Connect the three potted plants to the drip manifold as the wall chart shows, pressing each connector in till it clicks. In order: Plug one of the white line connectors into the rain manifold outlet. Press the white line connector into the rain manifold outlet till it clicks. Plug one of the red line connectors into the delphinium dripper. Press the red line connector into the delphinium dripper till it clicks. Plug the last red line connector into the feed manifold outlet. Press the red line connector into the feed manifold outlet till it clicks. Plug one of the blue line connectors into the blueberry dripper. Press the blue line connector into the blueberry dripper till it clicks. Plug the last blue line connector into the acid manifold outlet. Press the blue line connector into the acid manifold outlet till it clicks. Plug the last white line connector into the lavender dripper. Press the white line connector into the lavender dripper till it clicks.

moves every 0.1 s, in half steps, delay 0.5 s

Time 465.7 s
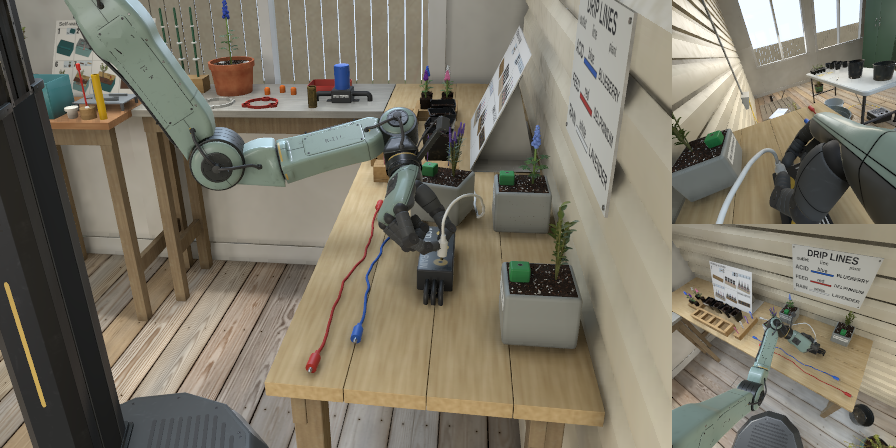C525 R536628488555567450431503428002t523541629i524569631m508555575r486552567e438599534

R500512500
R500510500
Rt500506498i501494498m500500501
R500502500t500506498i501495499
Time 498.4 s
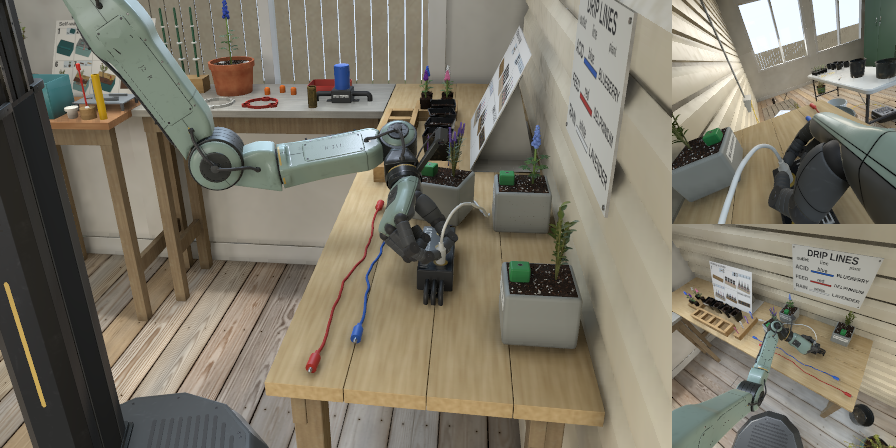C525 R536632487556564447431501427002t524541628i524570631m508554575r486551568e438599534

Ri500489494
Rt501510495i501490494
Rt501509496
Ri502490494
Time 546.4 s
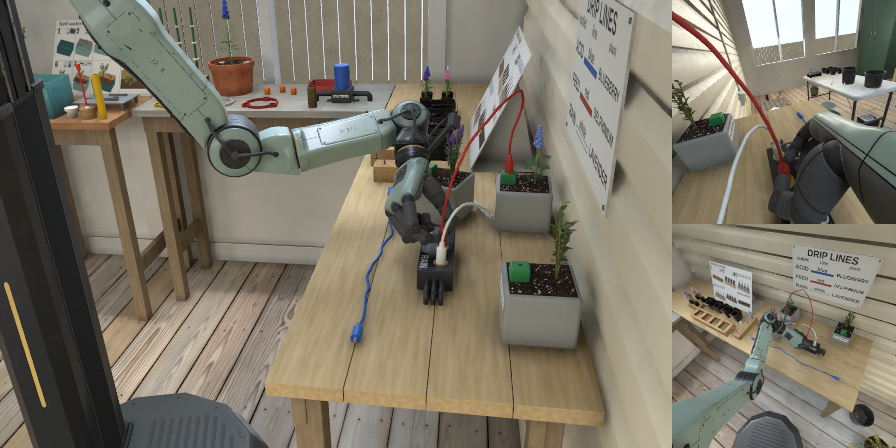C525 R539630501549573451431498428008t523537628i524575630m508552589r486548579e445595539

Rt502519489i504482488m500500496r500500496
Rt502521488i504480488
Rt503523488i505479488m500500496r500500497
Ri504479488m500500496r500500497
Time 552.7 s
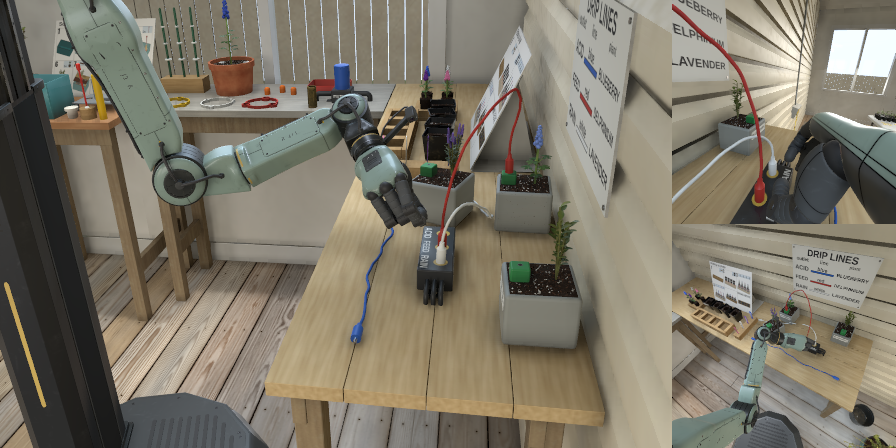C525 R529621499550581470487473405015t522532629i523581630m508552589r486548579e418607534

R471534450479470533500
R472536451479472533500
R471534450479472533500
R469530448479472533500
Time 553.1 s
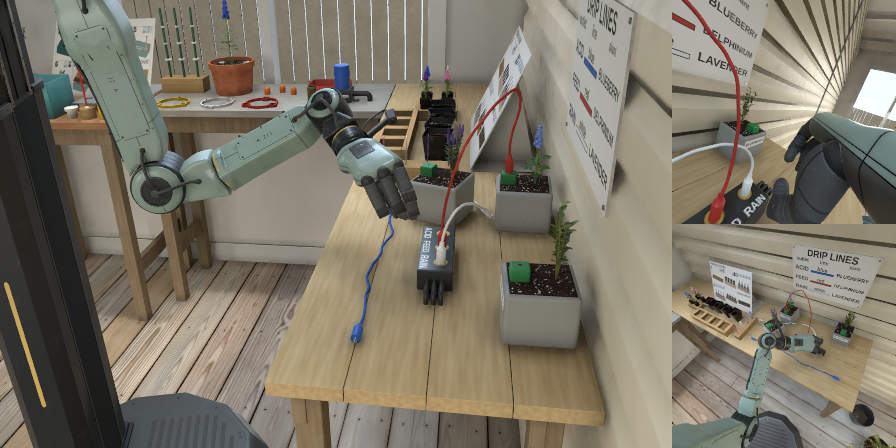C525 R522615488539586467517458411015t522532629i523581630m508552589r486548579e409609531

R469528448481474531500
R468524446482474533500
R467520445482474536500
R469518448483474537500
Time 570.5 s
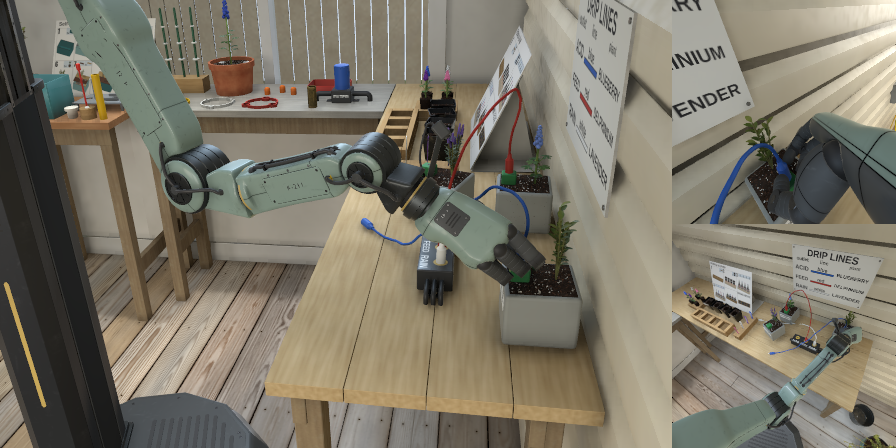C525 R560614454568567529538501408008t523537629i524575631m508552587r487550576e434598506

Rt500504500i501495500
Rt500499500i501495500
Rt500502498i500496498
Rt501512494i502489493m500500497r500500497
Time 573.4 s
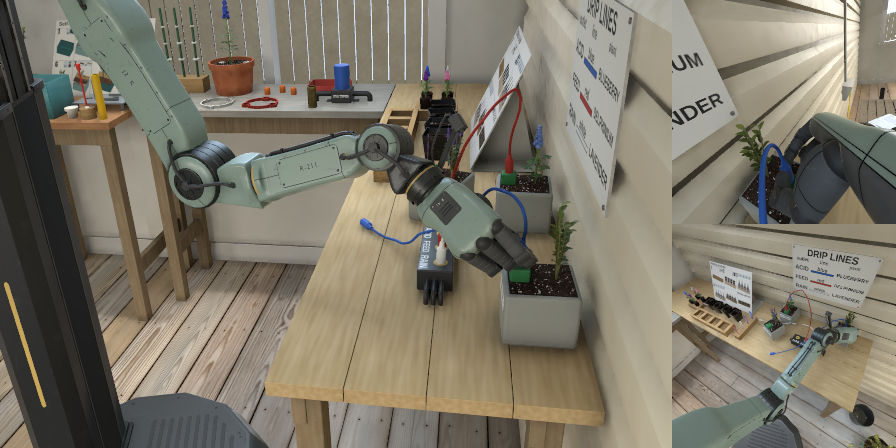C525 R561614453575566504505501400002t524541628i525569630m508554576r486551568e436599513

R498510501t501518491i503482489r500501500
R498504501t500515494i502485492
R498500501t500513495i502487493
R498498501t500511495i502488494
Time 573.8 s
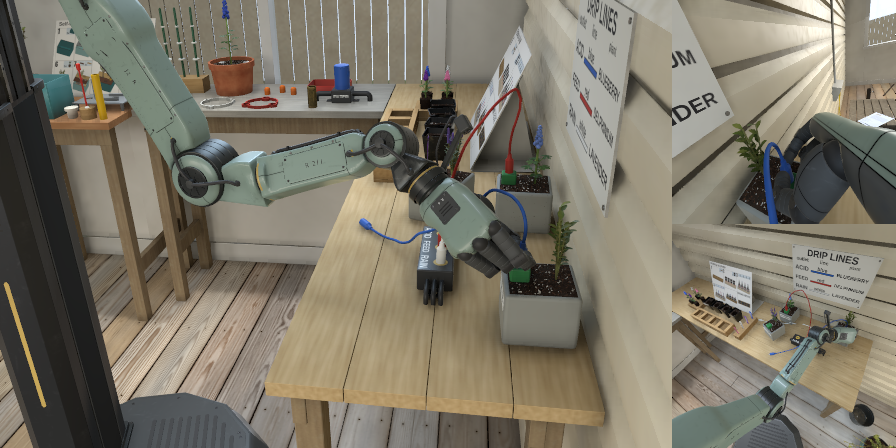C525 R561615453575566499498501400002t524541627i525569630m508554576r486551568e437598514

R498498501t501510495i502489494
Rt501510496i502490495
Rt501509496
Ri502491495
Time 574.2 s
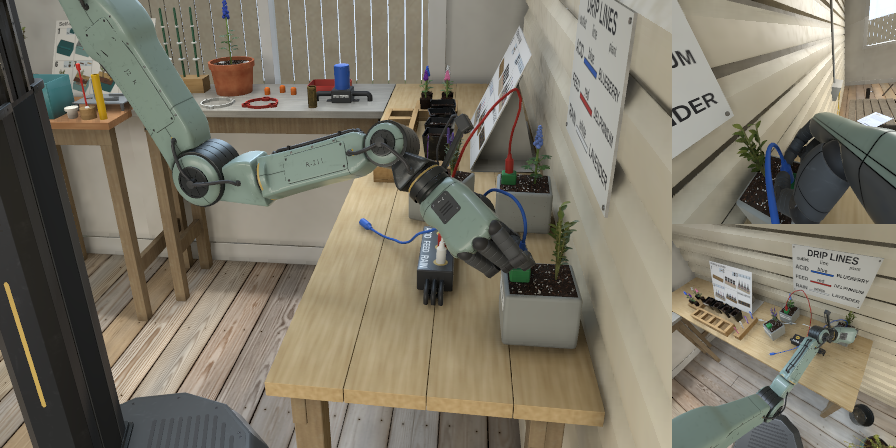C525 R561615453575567499498501400002t523541628i524569630m508554576r486551568e437598514

Rt501507497i501493496
Rt500502499i500498499
Rt500499500i499500500
hold
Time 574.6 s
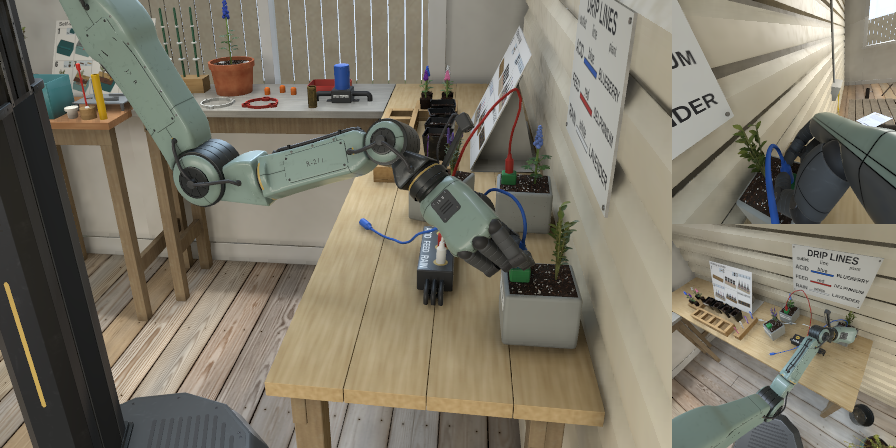C525 R561615453574567499498501400002t523541628i524569631m508554576r486552568e437598514

Rt500499500i500501500
hold
Rt500497500i500503500
Rt500493501i499508499m500499504r500499503
Rt500492500i499510499m500499507r500499506
Rt500496500i499506500m500500507r500499506
Rt500500499m500500507r500499507
Rt500502500m499500506r500499506
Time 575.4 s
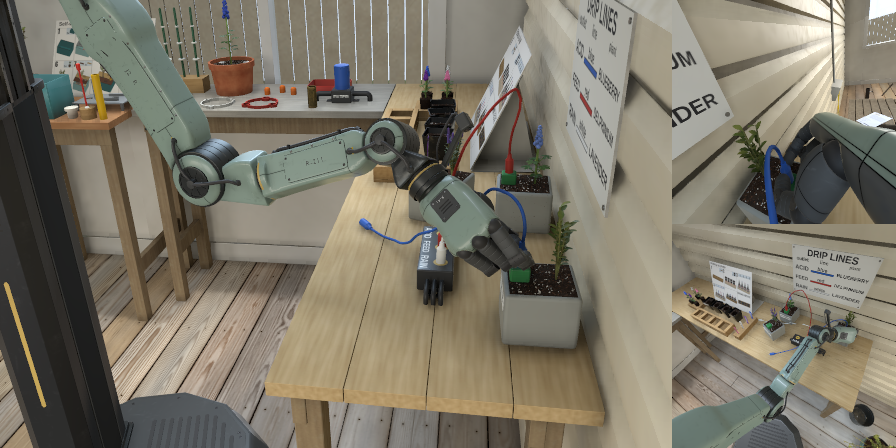C525 R561614453574567499498501400006t522538629i524571631m508554576r486552568e437598514

Rt500501500m499499505r500498505
hold
Rm500500502
hold
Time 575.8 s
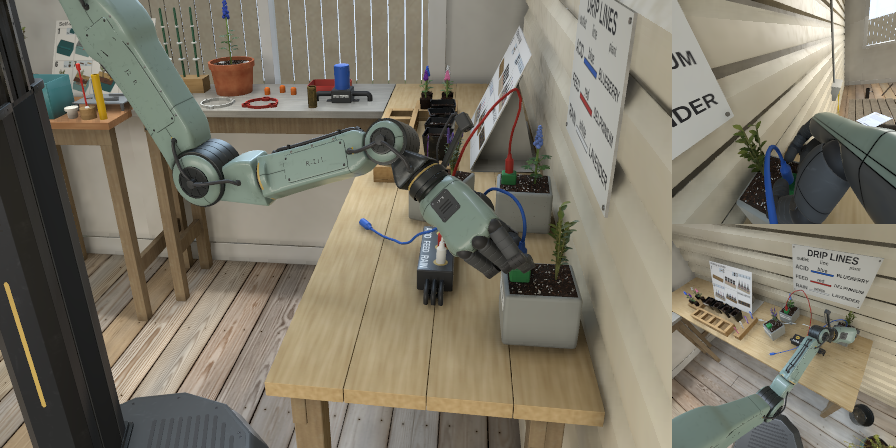C525 R561615453574567499498501400017t522531629i523581630m508553582r486550573e437598514

hold
R488496501500494500500
R475490503497486500500
R455484516494472499500
R439474532492460499500
R430466554490454500500
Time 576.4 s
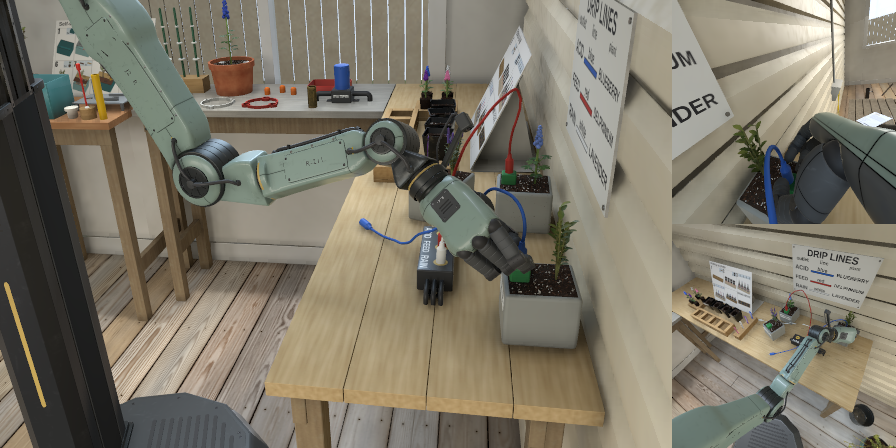C525 R561615453574567499498501400015t522533629i523580631m508553589r487548579e437598514

R427462573490450500500
R429468586490448500500
R436474592490448500500
R440486598490450503500
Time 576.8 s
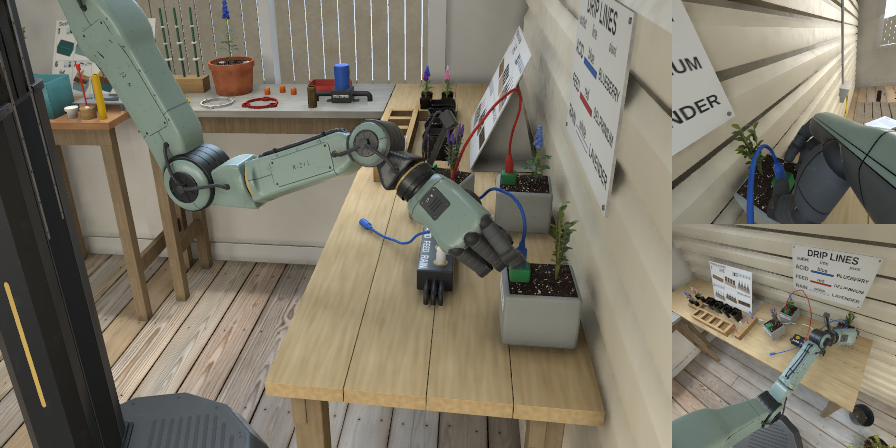C525 R555613455574567507510499400015t522533629i523580631m508553590r487548579e431601514

R444498603491450504500
R451514605489448505500
R458528605489448505500
R462538604490448507500
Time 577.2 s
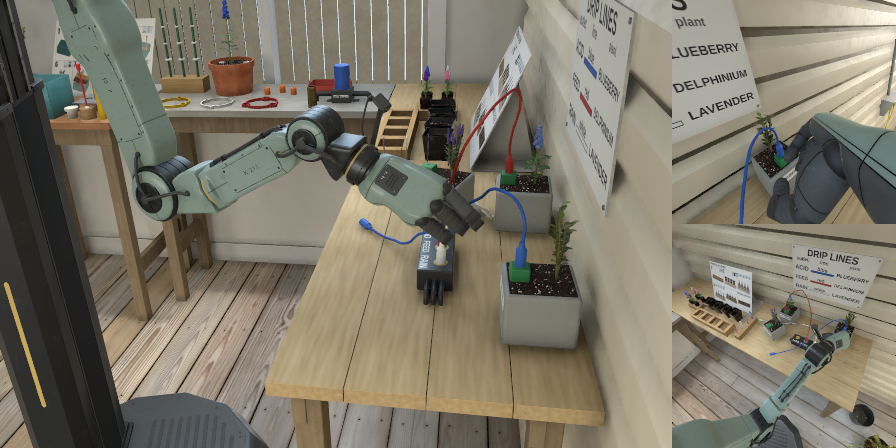C525 R539605471568568527544491411015t522533629i523580631m508553590r487548579e415607518

R464544603491450509500
R466550602491450509500
R467558601491450509500
R469562597493450510500
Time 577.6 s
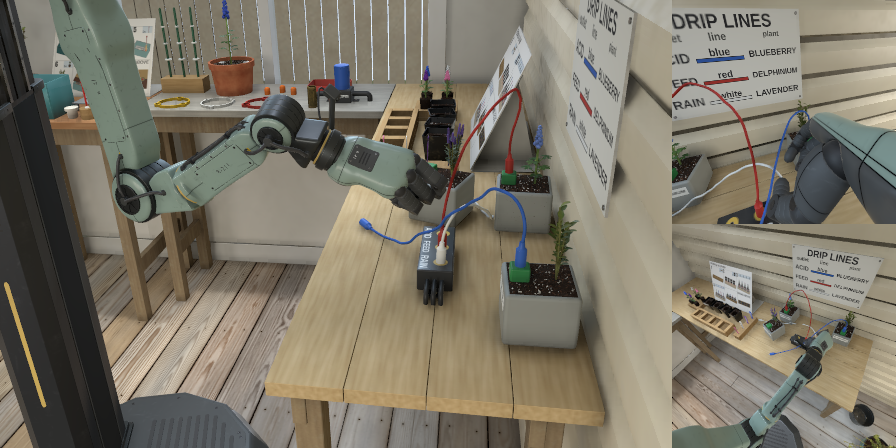C525 R527605493553573542573485434015t522533629i523580631m508553590r487548579e405609524

R470564594491450511500
R474562583491450511500
R480558571492450513500
R486550552495454514500
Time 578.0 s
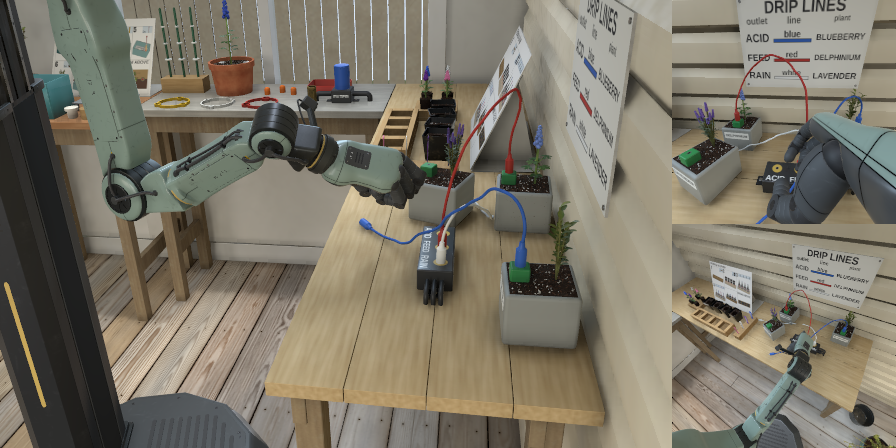C525 R518614517531580552593486466015t522533629i523580631m508553590r487548579e399610527

R493542538497460512500
R497532520497472510500
R500522507496482505500
R501510502500492503500
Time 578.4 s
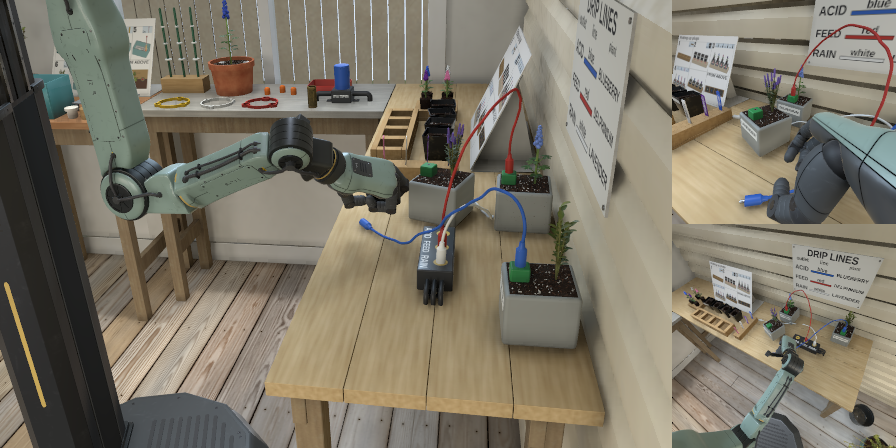C525 R510628537505585552600492503015t522533629i523580631m508553590r487548579e400610528

hold
R500500500500500500500
hold
R500502500
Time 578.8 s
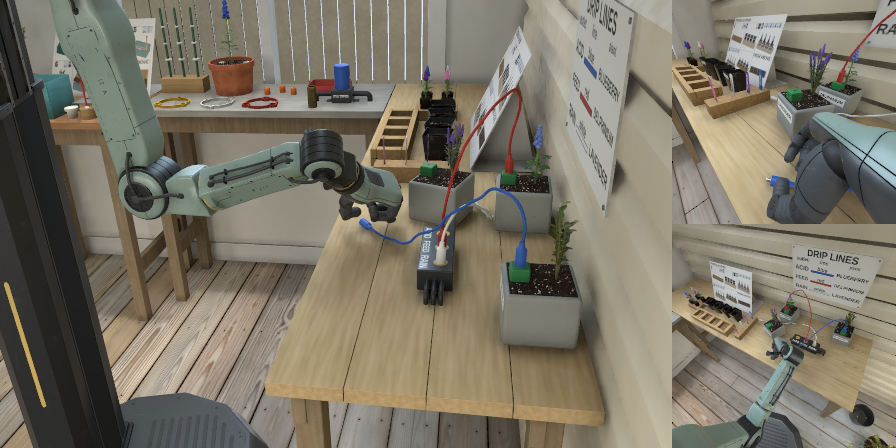C525 R507637545483586548595501532015t522533629i523580631m508553590r487548579e408609526

R499512498
R496522498
R497526500497502500500
R500524500
R500518500
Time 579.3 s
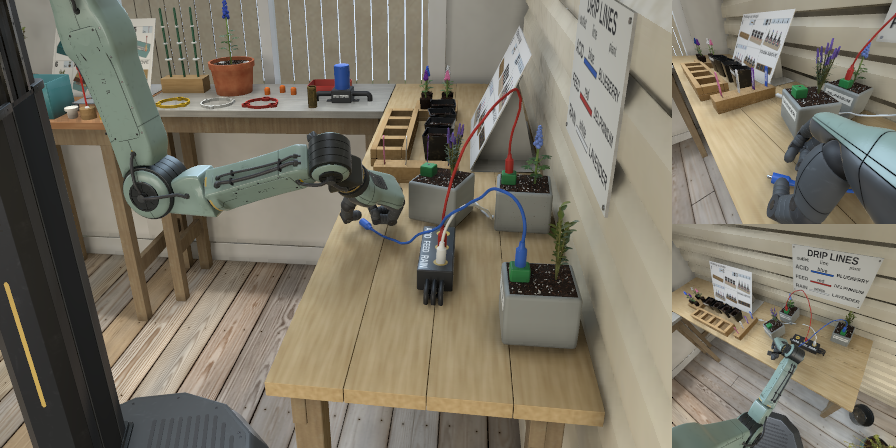C525 R507639545481586547593502536015t522533629i523580631m508553590r487548579e410608526

R500512500
hold
hold
Rt500501500i500499500
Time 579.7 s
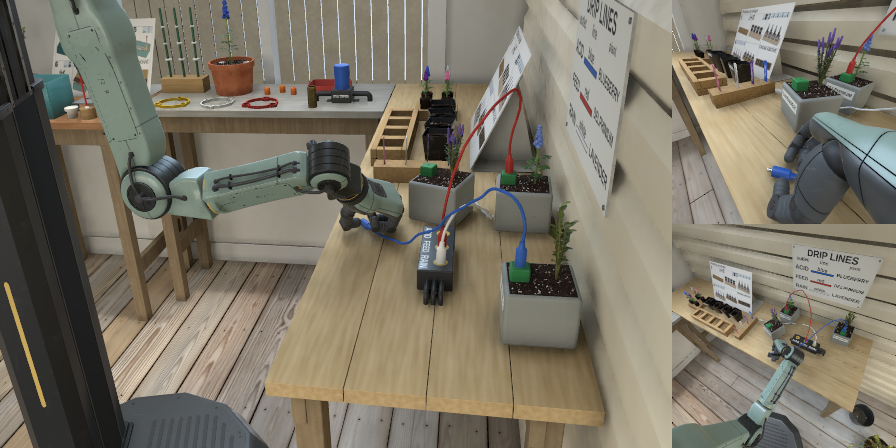C525 R507643545481587546594502535015t522533629i523580631m508553590r487548579e409609526

Rt500505500i500496500
hold
Ri500496500
Ri500496500
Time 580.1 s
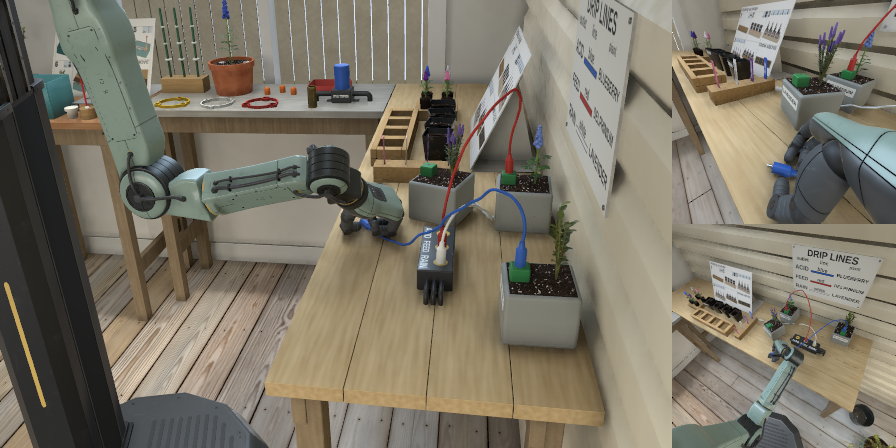C525 R507645545482587546594502535015t522533628i523580630m508553590r487548579e408609526

Ri500496501
Rt499502500i500496501
Ri500496501
Rt500503500i501495500
Ri501495500
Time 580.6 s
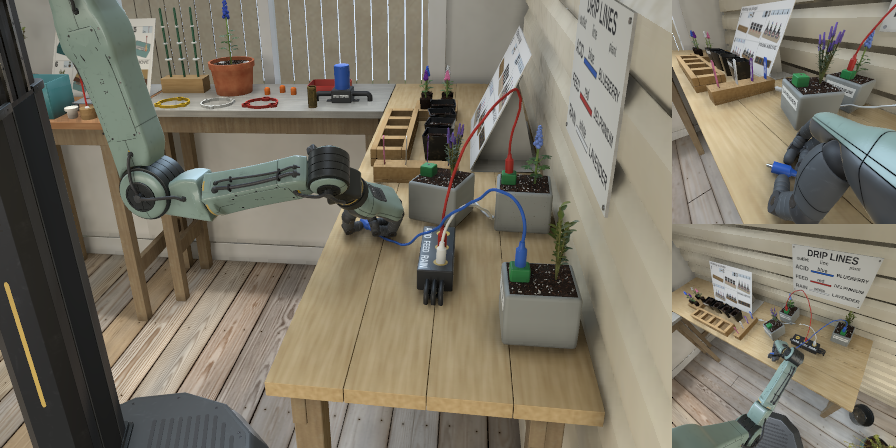C525 R507645545482587546594502535008t523537628i524576630m508553590r487548579e408609526

Rt500501499i500498499
Rt501506498i501494497m500500497r500501497
Rt501510496i502490495m500500496r500500496
Rt501511496i502489495
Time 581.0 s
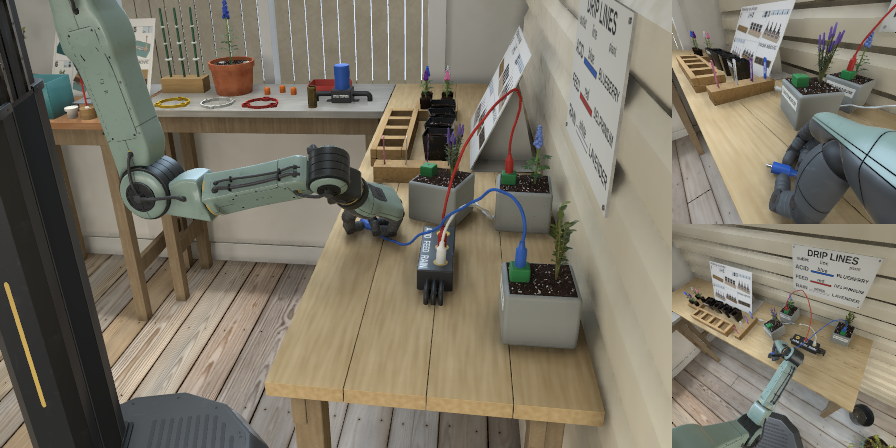C525 R507645545482587546594502535005t522539628i524572631m508553590r487548579e408609526

Rm500500496r500500497
R498496501m500500496r500500497
R498486501r500500497
R500472500t501509496i501491496m500500496r500501497
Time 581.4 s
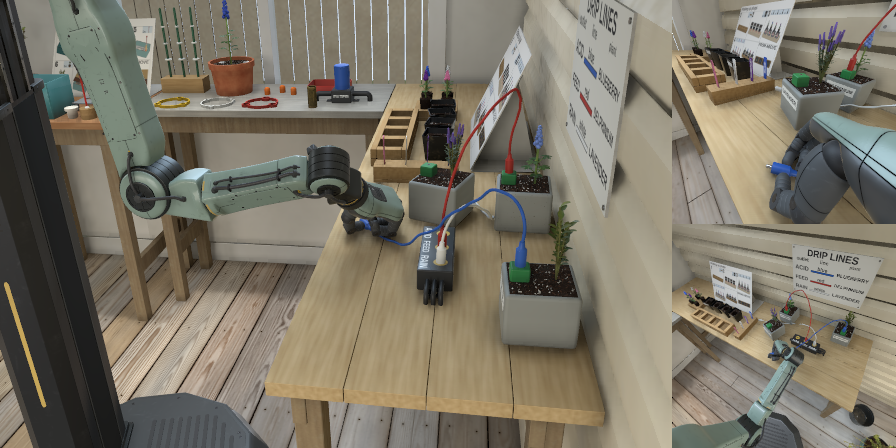C525 R507645545482587546594502535003t523540628i525570630m508553588r486549578e408609526

R500466500t501506498i501495498r500501497
R500476500t501504498i501496498m500500496r500501497
Rm500500497r500501497
Rm500501497
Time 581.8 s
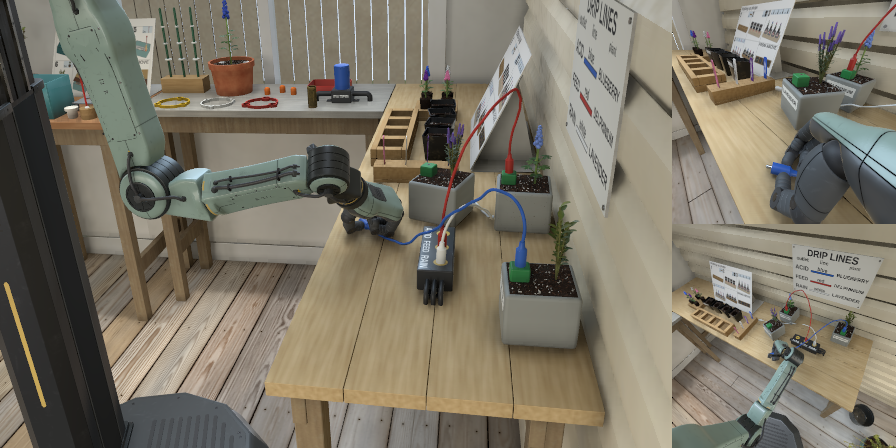C525 R507644545481587546594502535002t522540628i525569630m508553583r487549574e408609526

Rr500501498
hold
R500496500499500498500
R498490501495500496500t500506498i500495498m500500499r500501500
